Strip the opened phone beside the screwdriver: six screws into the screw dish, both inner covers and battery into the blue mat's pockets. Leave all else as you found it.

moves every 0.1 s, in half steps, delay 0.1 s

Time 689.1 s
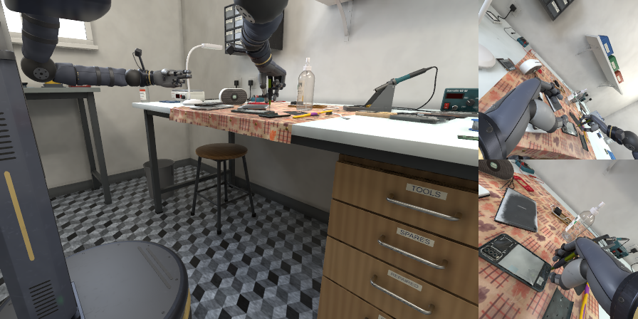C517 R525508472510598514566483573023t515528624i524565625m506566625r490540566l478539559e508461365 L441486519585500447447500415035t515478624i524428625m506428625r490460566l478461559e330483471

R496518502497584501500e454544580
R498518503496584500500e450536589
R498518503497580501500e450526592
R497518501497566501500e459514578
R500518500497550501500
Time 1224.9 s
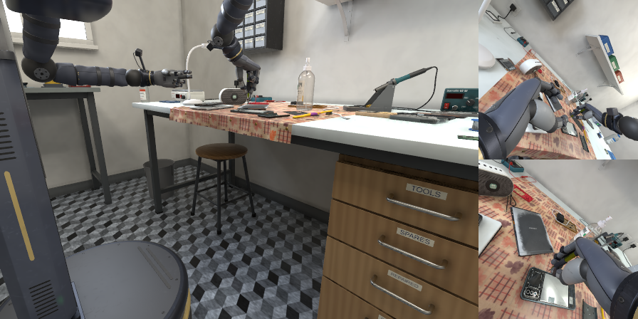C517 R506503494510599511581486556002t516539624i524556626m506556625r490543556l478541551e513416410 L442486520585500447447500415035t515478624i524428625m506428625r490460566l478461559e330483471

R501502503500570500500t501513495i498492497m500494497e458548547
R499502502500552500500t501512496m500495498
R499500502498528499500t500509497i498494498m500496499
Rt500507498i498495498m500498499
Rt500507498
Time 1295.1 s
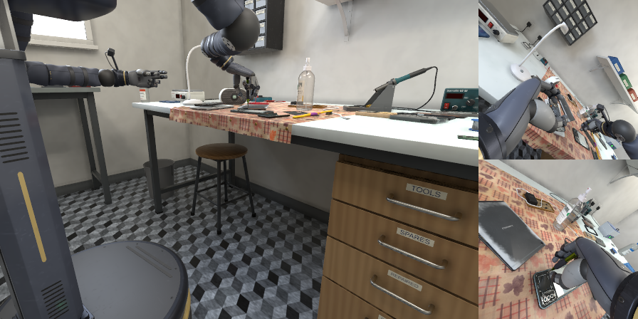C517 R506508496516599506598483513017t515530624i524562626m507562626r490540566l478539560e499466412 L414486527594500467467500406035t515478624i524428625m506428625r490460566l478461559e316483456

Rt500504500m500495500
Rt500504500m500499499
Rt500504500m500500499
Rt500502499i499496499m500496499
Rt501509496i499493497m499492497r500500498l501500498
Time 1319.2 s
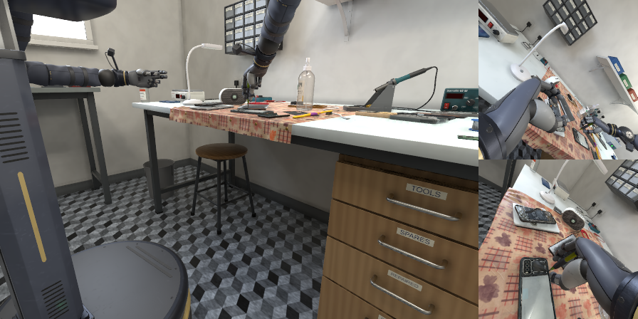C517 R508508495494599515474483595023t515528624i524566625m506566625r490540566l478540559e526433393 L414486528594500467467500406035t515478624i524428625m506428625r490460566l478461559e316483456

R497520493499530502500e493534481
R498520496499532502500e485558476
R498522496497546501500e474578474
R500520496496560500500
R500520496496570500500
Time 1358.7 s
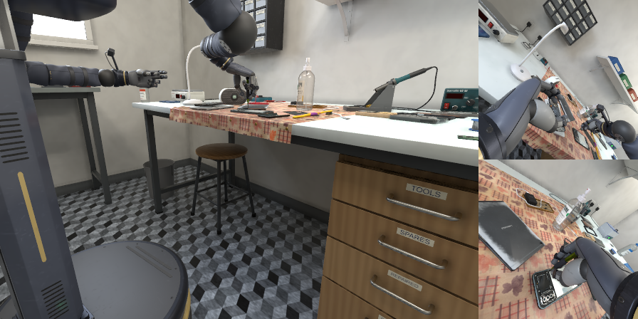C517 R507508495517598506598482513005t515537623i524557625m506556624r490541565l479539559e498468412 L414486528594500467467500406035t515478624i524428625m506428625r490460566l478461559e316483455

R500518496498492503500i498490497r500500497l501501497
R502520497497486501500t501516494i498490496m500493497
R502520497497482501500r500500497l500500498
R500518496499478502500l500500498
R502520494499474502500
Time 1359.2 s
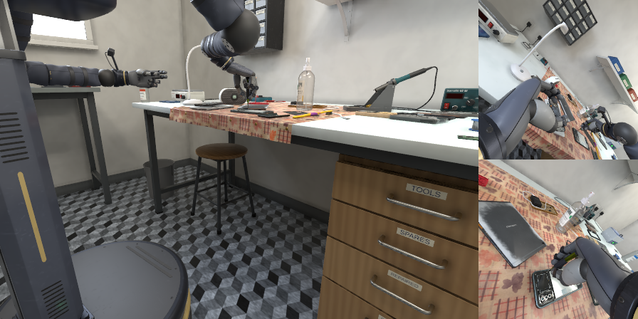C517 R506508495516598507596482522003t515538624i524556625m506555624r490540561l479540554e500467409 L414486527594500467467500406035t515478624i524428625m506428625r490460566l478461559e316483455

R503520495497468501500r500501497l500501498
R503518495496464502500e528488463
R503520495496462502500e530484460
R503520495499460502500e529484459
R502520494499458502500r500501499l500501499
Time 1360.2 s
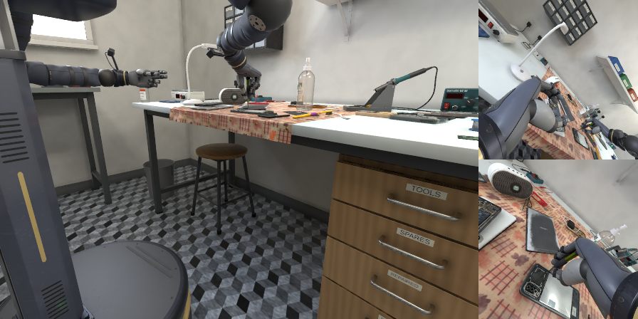C517 R507508495508598516558482579003t515538624i524556625m506555624r490542556l478542551e514458390 L414486527594500467467500406035t515478624i524428625m506428625r490460566l478461559e316483456

R503520495497458501500e524466482
R503520495497456501500e523464486
R503520495496456502500e520464491
R503520495496458502500
R502520497496458502500
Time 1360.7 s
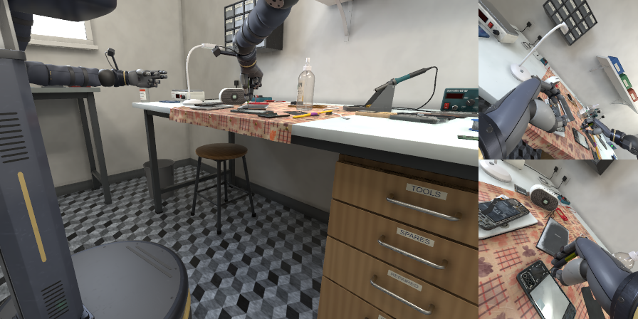C517 R507508494502598518521482596003t515538624i524556625m506555625r490543556l478542551e521449386 L414486527594500467467500406035t515478624i524428625m506428625r490460566l478461559e316483456

R502520497496458502500
R502520497499460502500
R503520495497462501500
R505520496497464501500t500516493m500494497e500494514
R504520498497462501500e491524511
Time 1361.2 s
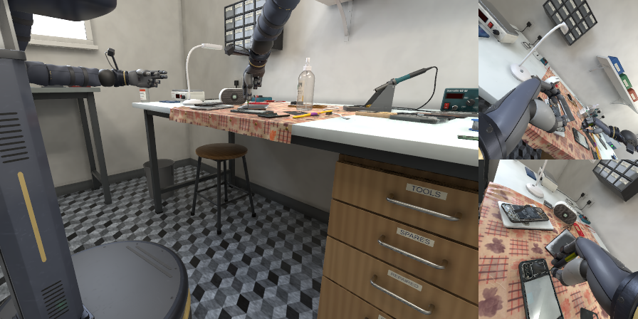C517 R507508494496598517484483597003t515538624i524556625m506555625r490543556l478542551e525436390 L414486527594500467467500406035t515478624i524428625m506428625r490460566l478461559e316483455

R502520497497458501500
R502520497497458501500
R502520497497460501500
R502520497497464501500
R501520498497470501500
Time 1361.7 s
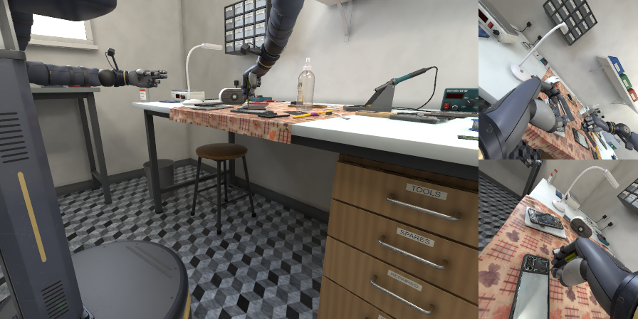C517 R508508495490599514450483585003t515538623i524556625m506555624r490543556l478542551e523442394 L414486527594500467467500406035t515478624i524428625m506428625r490460566l478461559e316483455

R501520498497474501500
R502518497497476501500
R501520498497482501500
R501518498497486501500
hold
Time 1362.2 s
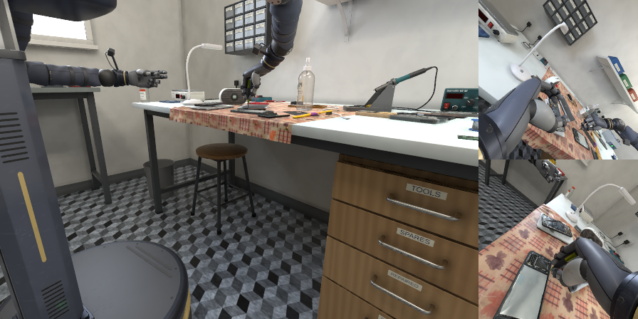C517 R508508495486598511432483571003t514537623i524556625m506555624r490543556l478542551e520444400 L414486528594500467467500406035t515478624i524428625m506428625r490460566l478461559e316483455

hold
hold
Rt500512496i499494497m500496498
Rt500503499i500498499m500499499
Rt500499500i500501500m500501500
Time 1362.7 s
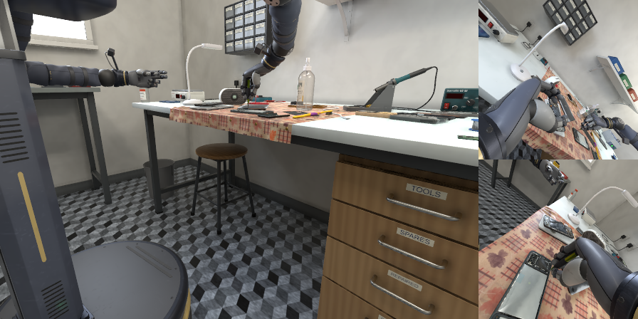C517 R508508495486598511429483569003t514537623i524556625m506555624r490543556l478542551e520444402 L414486527594500467467500406035t515478624i524428625m506428625r490460566l478461559e316483455

Rt500498500i500502500m500502500
Rt500497500i500504500m500503500
R500520496t500496500i500505500m500505500r500500501
Rt501493500i500507500m500509500r500497503l500499501
Rt501495501i500505501m500507501r500498506l501498505
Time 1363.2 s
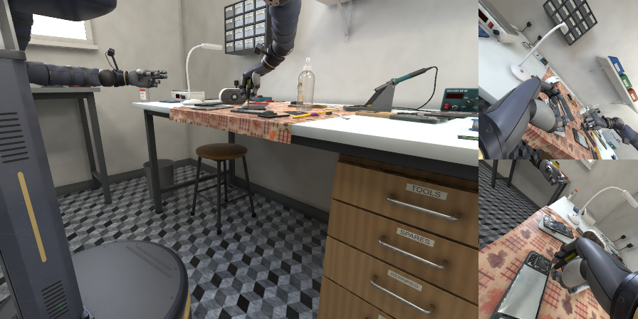C517 R508508495486598511429483569013t514533623i524561625m506560624r490543556l478542551e520444402 L414486527594500467467500406035t515478624i524428625m506428625r490460566l478461559e316483455

Rr500499504
Rr500500503l500499503
R502520497498504499500i500501500r500500502l501499503
R500520496498520499500
R500520493498538499500r500500502e514492459
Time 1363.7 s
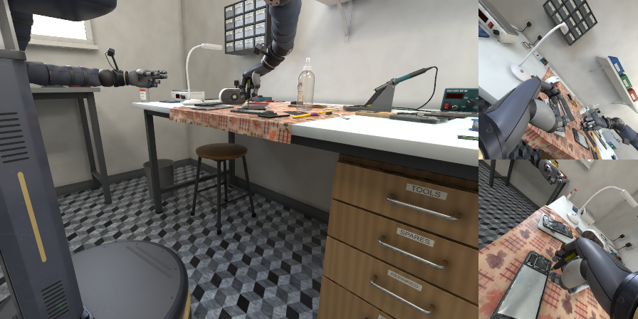C517 R508508495487598511432483571022t515528624i524565626m506566625r490540562l479539556e520444401 L414486528594500467467500406035t515478624i524428625m506428625r490460566l478461559e316483455

R500520493497548501500r500500502l500500502e517482459
R500520493497552501500r500500502e519470467
R497520493497552501500r500500502e519462479
R497520493497546501500e513468491
R496520495497538501500l500500501e505484492
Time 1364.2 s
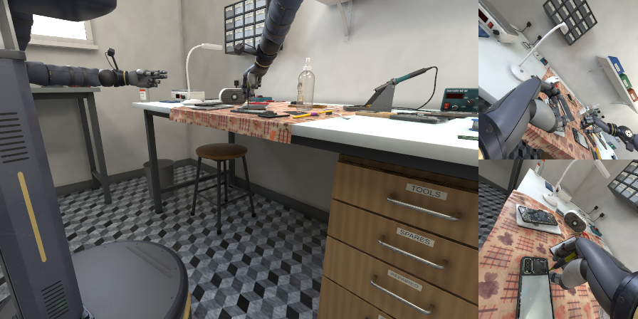C517 R508508495493599516470483594023t515528624i524566626m506566625r490540565l479539559e525437392 L414486527594500467467500406035t515478624i524428625m506428625r490460566l478461559e316483456

R496520495497534501500e499510487
R496520495497534501500e490540479
R496520495497538501500e480566473
R499522494497552501500e470580473
R500522496497564501500
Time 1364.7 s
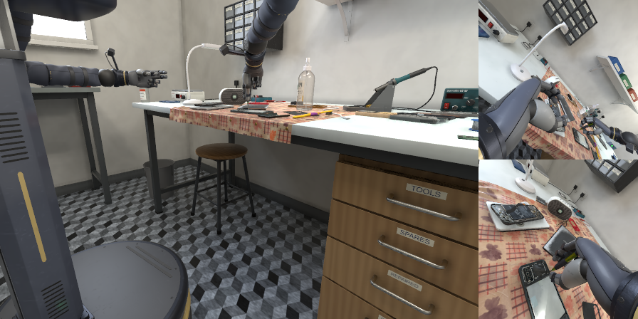C517 R507508495498598517504483598023t515528624i524566626m506566625r490540566l479539560e524441388 L414486527594500467467500406035t515478624i524428625m506428625r490460566l478461559e316483456

R501520498498572499500
R500520500498580499500
R498520499497584501500
R498520499497584501500e448554559
R498520499497584501500e445546571
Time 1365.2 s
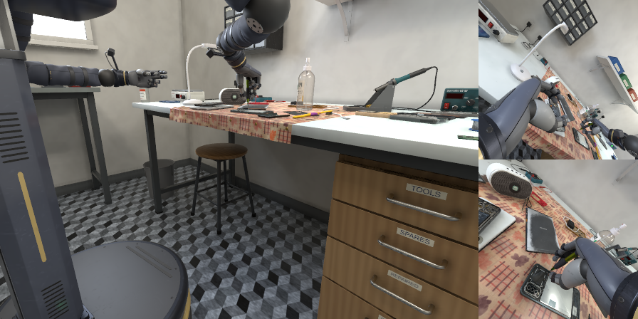C517 R507508495510598515568483571023t515528624i524566626m506566625r490540566l479539560e513460391 L414486527594500467467500406035t515478624i524428625m506428625r490460566l478461559e316483455

R499520502497584501500e437540579
R499520502497572501500e442530572
R498520499497556501500e452518557
R499520497497536501500
hold
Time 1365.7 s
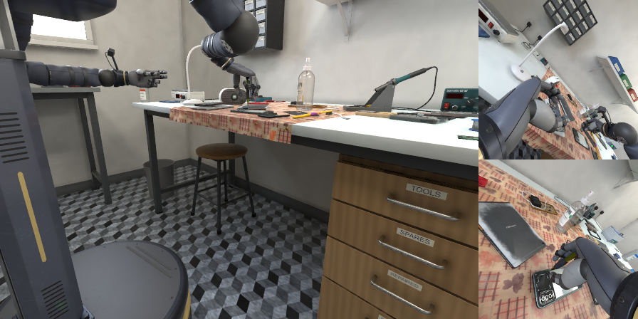C517 R506508495516598507597483517023t515528624i524566626m506566625r490540566l479539560e499468410 L414486528594500467467500406035t515478624i524428625m506428625r490460566l478461559e316483456

hold
hold
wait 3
Rt500505500i500494500m500495500
hold
Rt500505500i499494500m500495500
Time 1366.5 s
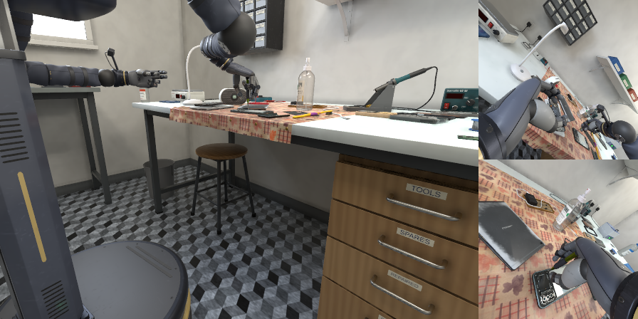C517 R506508495517598506597482514021t515529624i524565626m506565626r490540566l479539560e497469411 L414486527594500467467500406035t515478624i524428625m506428625r490460566l478461559e316483455

Rt500505500i499494500m500494500
Rt500504500m500495500
Rt500501499i500498499m500499499
Rt501506498i499496498m500498498r500500499l500501499
Rt501513495i499493497m500495497r500500497l501500498
Rt502519493i498490496m500492496l501500497
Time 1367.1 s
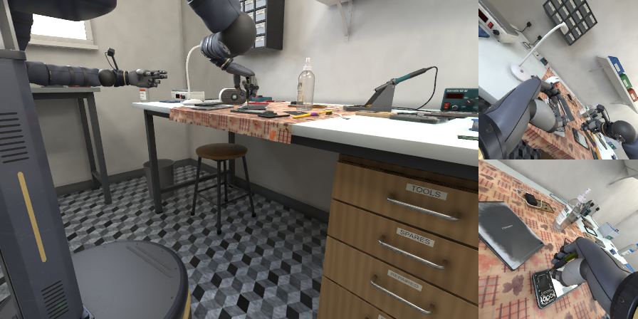C517 R506508495517598506597482514007t515536624i524557625m506558625r490540566l479539560e497468411 L414486527594500467467500406035t515478624i524428625m506428625r490460566l478461559e316483455

Rr500500497l501500497
R502518497496498502500i498491497r500500497
R502518497496494502500m499493497l500500497
R500520496497488501500r499500497
R502520494497482501500l500500498
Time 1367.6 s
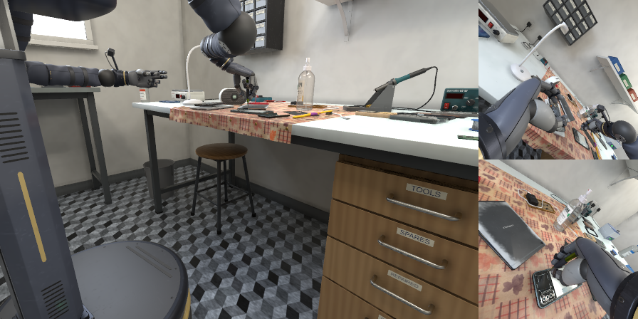C517 R506508495517598506597483516004t515538624i523556625m507557624r491540561l479539555e498468411 L414486528594500467467500406035t515478624i524428625m506428625r490460566l478461559e316483455

R502520494499478502500r500501497l500501498
R502520494498474503500
R503520495496468502500
R503520495497464501500r499501498l500501499
R502520494497462501500
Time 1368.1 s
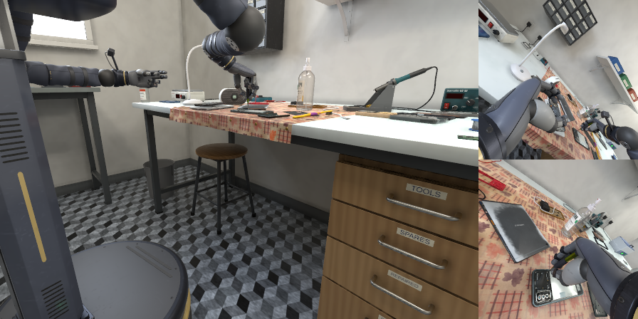C517 R506508495515598510591482537004t515538624i523556625m506556624r490541558l479540552e503467404 L414486527594500467467500406035t515478624i524428625m506428625r490460566l478461559e316483455

R503520492497460501500e532482458
R504520493496458502500r500502499l500501499
R503520495496456502500
R503520495499456502500
R504520493499458502500
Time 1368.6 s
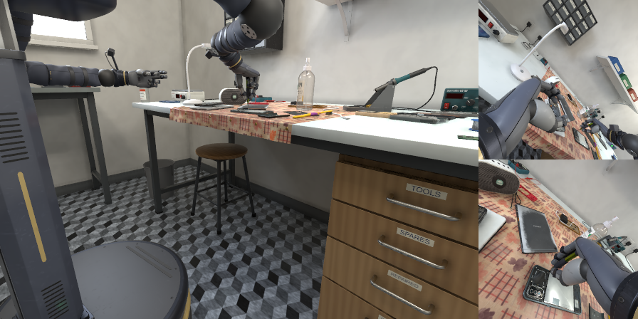C517 R506508495511598514570482569004t515538624i523556625m506556624r490543556l478542551e511462394 L414486528594500467467500406035t515478624i524428625m506428625r490460566l478461559e316483455

R504520493497458501500
R503520495496458502500
R505520496496458502500
R505520496497458501500e523464486
R503520495497456501500
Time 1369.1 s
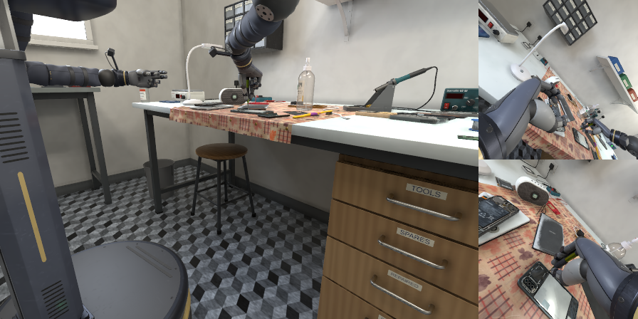C517 R507508495505598517537482591004t515538624i523556625m506556624r490543556l478542551e517454387 L414486527594500467467500406035t515478624i524428625m506428625r490460566l478461559e316483455

R503520495496456502500
R505520496498458503500
R505520496499458502500
R503520495497458501500
R505520496497462501500
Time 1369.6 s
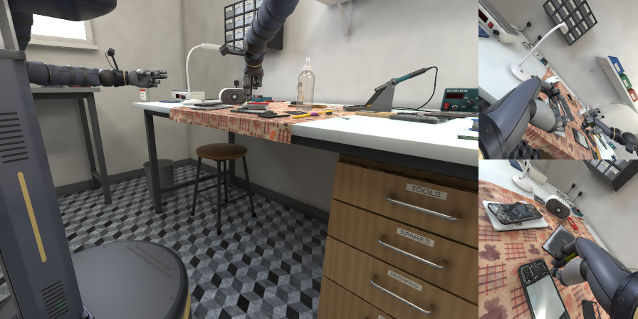C517 R507508494498598518498482598004t515538624i523556625m506556624r490543556l478542551e523442387 L414486527594500467467500406035t515478624i524428625m506428625r490460566l478461559e316483455

R507520497497464501500
R505520496496460500500
R504520498497458501500
R504520498497458501500
R504520498497462501500
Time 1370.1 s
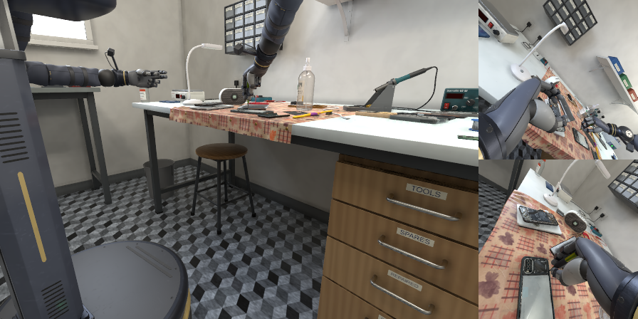C517 R508508494492598515462483591003t515538624i523556625m506556624r490543556l478542551e524438392 L414486527594500467467500406035t515478624i524428625m506428625r490460566l478461559e316483455

R503520499497466501500
R501520498497468501500t500517493i498491496
R501520498498474499500
R501520498498478499500
R501520498497482501500
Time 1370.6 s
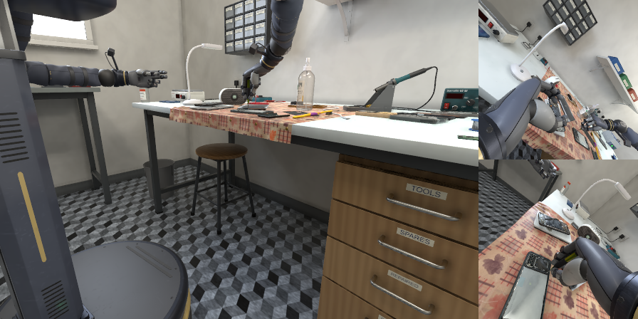C517 R508508495488599512437483575003t515538623i523556625m506556624r490543556l478542551e521443398 L414486527594500467467500406035t515478624i524428625m506428625r490460566l478461559e316483455

R503518499499488502500
hold
R501520498498498499500
hold
hold
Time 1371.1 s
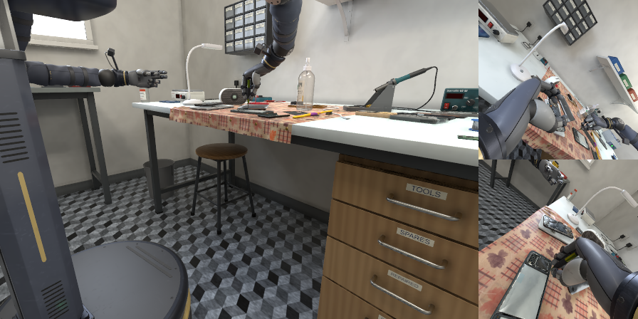C517 R508508495486598511430482569003t515538623i523556625m506556624r490543556l478542551e520444401 L414486527594500467467500406035t515478624i524428625m506428625r490460566l478461559e316483455

Rt501515494i499492497m500495498
Rt500507498i499496499m500498499
Rt500499500i500501500m500501500
Rt500498500i499502500m500502500
Rt500497500i500503500m500503500
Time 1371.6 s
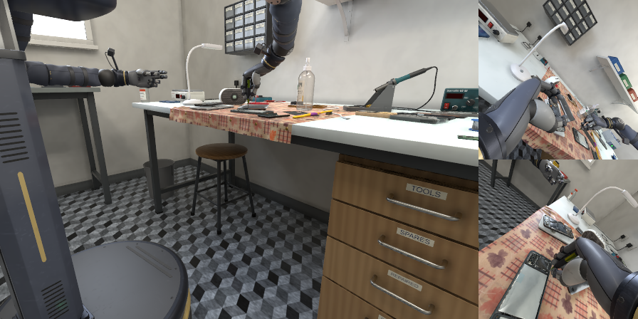C517 R508508495486598511430483569005t515536624i524556625m506557625r490543556l478542551e520444402 L414486527594500467467500406035t515478624i524428625m506428625r490460566l478461559e316483455

R500520496t500497500i500504500m500504500
Rt500494500i500507500m500506500r500499502l500499501
Rr500498506l501498505
Rm500504500r500498504l500499504
Rm500502501r500497504l500499503
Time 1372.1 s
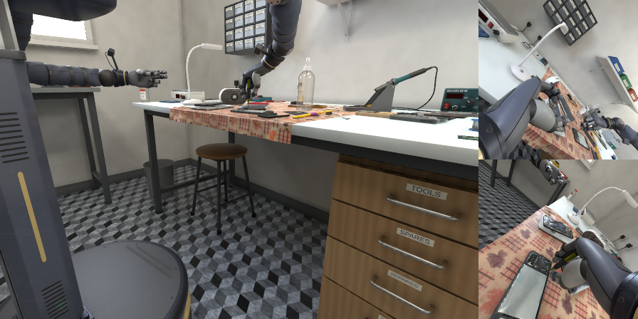C517 R508508495486598511430482569019t515530624i523564625m506564624r490542558l478541552e520444401 L414486527594500467467500406035t515478624i524428625m506428625r490460566l478461559e316483455

Rr500498504l501498503
R500520496497512501500t500499501
R500520496497532501500l501499503e512494467
R500520493498546499500i500501500r500500502
R500520493497550498500
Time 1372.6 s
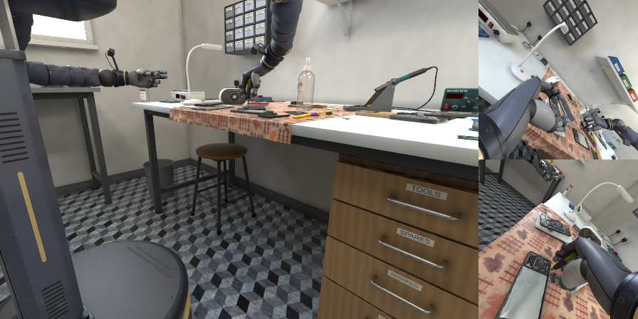C517 R508508495487598512438482576022t515528624i523565625m506566625r490539564l479538558e521443398 L414486528594500467467500406035t515478624i524428625m506428625r490460566l478461559e316483456

R497520493497550501500r500501501l500501501e516466475
R499520494497548501500r500501501
R499520494497540501500
R496520495499532502500e503492495
R495520492499532502500e495526485
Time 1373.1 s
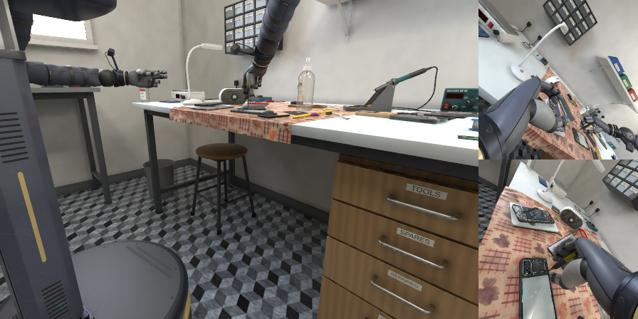C517 R508508495494598516477483596023t514528625i523566625m506566625r490540566l479539559e526432393 L414486527594500467467500406035t515478624i524428625m506428625r490460566l478461559e316483455

R497520493497532501500e487550475
R498520496497538501500e478572472
R499522497497554501500e469584478
R500522496496566500500
R499520497497574501500
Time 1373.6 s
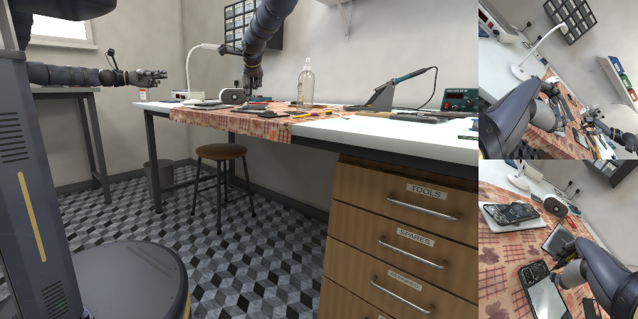C517 R507508495499598518512482598023t515528625i523566625m506566625r490540566l479539559e522445387 L414486527594500467467500406035t515478624i524428625m506428625r490460566l478461559e316483456

R500520500498580499500
R500520500498584499500
R498520499497584501500e447554564
R497520501497584501500e443544573
R499520502497584501500e437538579
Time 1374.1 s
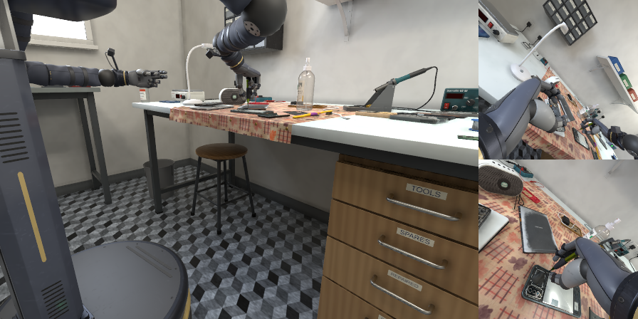C517 R507508495511598514575482564023t515528625i523566625m506566625r490540566l479539559e510462396 L414486527594500467467500406035t515478624i524428625m506428625r490460566l478461559e316483456

R498520499497570501500e444528569
R498520499497552501500
R499520497497530501500
R500520496496512502500
hold
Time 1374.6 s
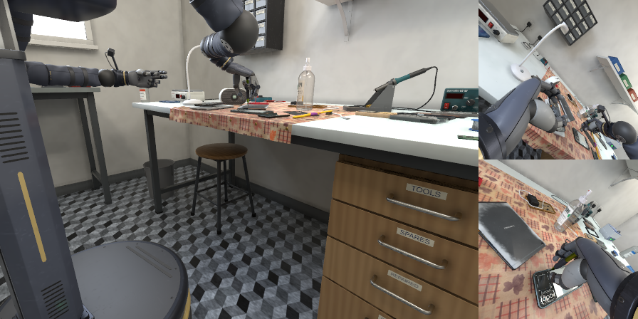C517 R506508496517598507597482515023t515528625i523566625m506566625r490540566l479539559e499468411 L414486528594500467467500406035t515478624i524428625m506428625r490460566l478461559e316483456

hold
R501520498497500501500
hold
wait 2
Rt500506500i500496500m500495500
hold
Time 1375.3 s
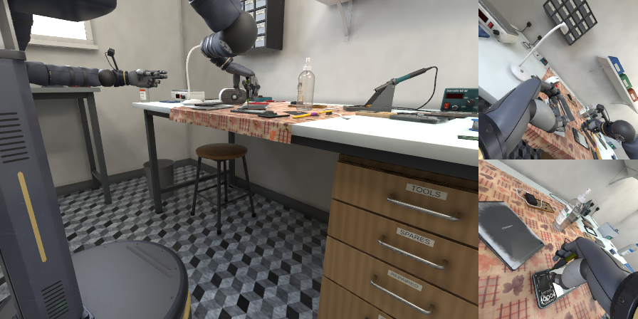C517 R506508495517598506598482513023t515528625i523566625m506566625r490540566l479539559e498468412 L414486527594500467467500406035t515478624i524428625m506428625r490460566l478461559e316483456

Rt500506500i500496500m500495500
Rt500506500i500496500m500495500
Ri500496500m500495500
Ri500496500
Rt500502499i500499500m500499499
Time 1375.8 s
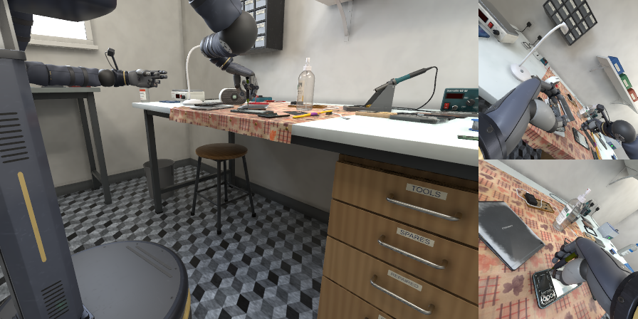C517 R506508495517598506598482513008t515536625i523560625m506558626r490540566l479539559e498468412 L414486527594500467467500406035t515478624i524428625m506428625r490460566l478461559e316483456

Rt501509497i500498499m500496498r500500499l500500499
Rt502516494i499495498m500493496r500500497l501500497
Rt502520493i499493497m500491496
R502518497497498501500t502520492i499493497m499491495r500500497l501501497
R502518497497492501500i499493497m499490495r500500497l501501497
R502520497499486502500
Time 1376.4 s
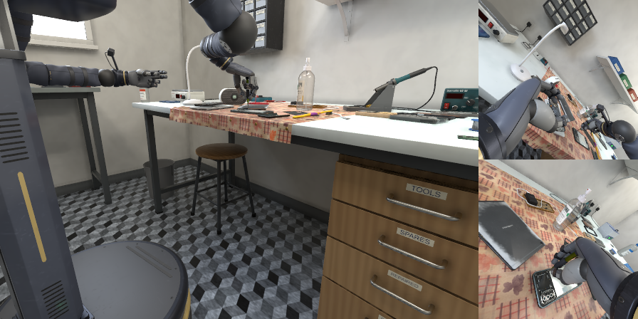C517 R506508495517598505597482514004t515538624i524557624m506557625r490540563l479539556e498468412 L414486527594500467467500406035t515478624i524428625m506428625r490460566l478461559e316483456

R502518497499482502500m500492497r500500497l500500498
R502518497497478501500r500500497l500500498
R502520497497474501500
R502520497499470502500m500492496r500501498l500501498
R503518495499466502500
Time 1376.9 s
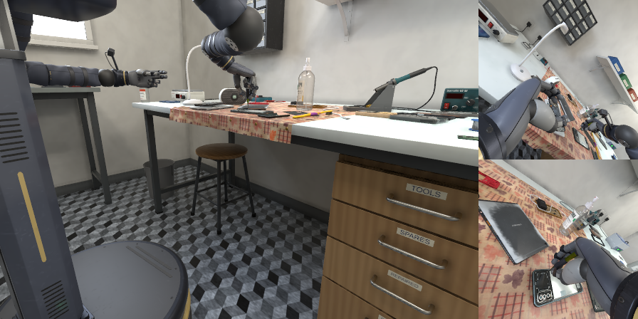C517 R506508495516598508593482532003t515539624i524557624m506556625r490540559l479540553e502467407 L414486527594500467467500406035t515478624i524428625m506428625r490460566l478461559e316483456

R503518495499462502500e532484458
R503520495499458502500r499501499l500501499
R505520496497456501500
R502518497496458502500
R502520497498458503500r500501499
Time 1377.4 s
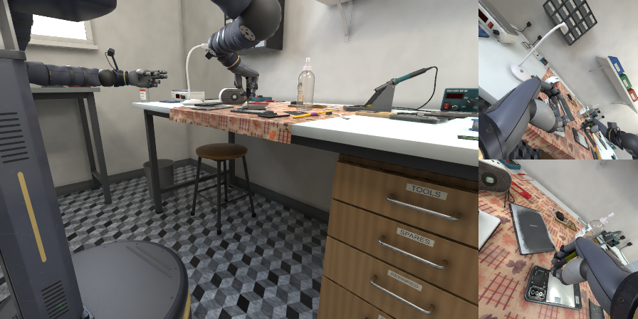C517 R506508495512598513575482563003t515538624i524557624m506556625r490542557l478542551e510462396 L414486527594500467467500406035t515478624i524428625m506428625r490460566l478461559e316483456

R505520496499456502500
R503518495499456502500
R502520497499458502500e523470475
R504520498499458502500
R504520498497458501500
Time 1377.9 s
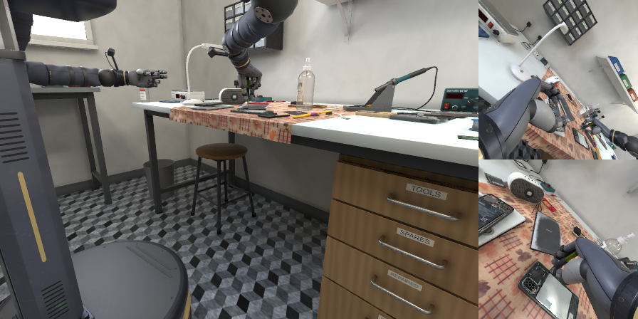C517 R507508494506598517545482588003t515538624i524557624m506556625r490542556l478542551e517455388 L414486527594500467467500406035t515478624i524428625m506428625r490460566l478461559e316483456

R504520498496456502500
R502520497498456503500
R502520497499458502500
R502520497499458502500
R502520497496458502500
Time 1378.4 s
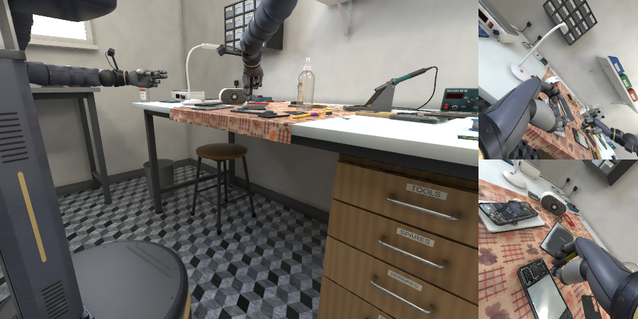C517 R507508494500598518506482598003t515538624i524557624m506556625r490542556l478542551e523444386 L414486527594500467467500406035t515478624i524428625m506428625r490460566l478461559e316483456

R504520498496462502500
R504520498497464501500e499494516
R504520498497462501500
R503520499497458501500
R501520498499458502500
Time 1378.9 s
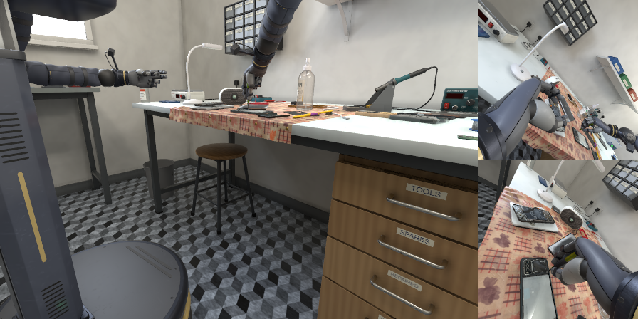C517 R508508494493599516470483594003t516539624i524557624m506556625r490542556l478542551e525437391 L414486527594500467467500406035t515478624i524428625m506428625r490460566l478461559e316483455

R501520498499462502500
R501520498497466501500
R500520500497468501500
R500520500499472502500
R499520497500478500500
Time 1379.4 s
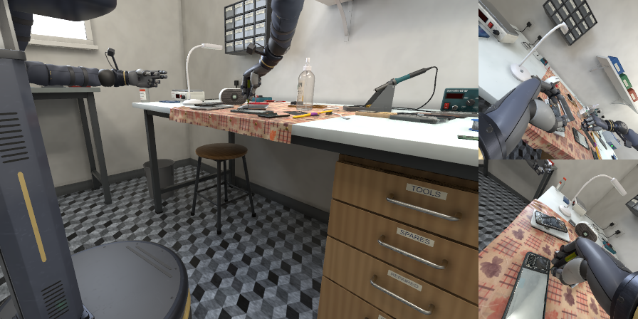C517 R508508495488599512440483579003t516539624i524557624m506556625r490542556l478542551e521443397 L414486527594500467467500406035t515478624i524428625m506428625r490460566l478461559e316483455

R498518499498482499500
R498518499497486501500
R498518499497492501500
Rt500519492r500501499
hold
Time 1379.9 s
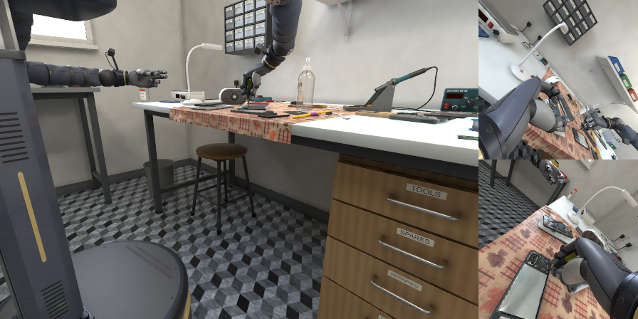C517 R508508495486598511430483569003t516538624i524557624m506556625r490542556l478542551e520444401 L414486528594500467467500406035t515478624i524428625m506428625r490460566l478461559e316483455

hold
hold
Rt500514495i498495499m500494497
Rt500504499i500499500m500498500
Rt500499500i500501500m500501500
R499520497t500498500i500502500m500502500
